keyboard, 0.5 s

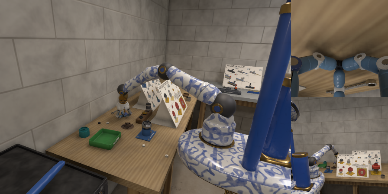R -149 552 1158, -6 93 38, -98 -13 16, 12, tips 0 -14 132, 11 7 132, -13 7 133. Base. Camera 1416, 1 32 95, 100 -3 0

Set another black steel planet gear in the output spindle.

> d10 s29 x12 thumb 0 -1 1 index 2 1 1 middle -3 1 2
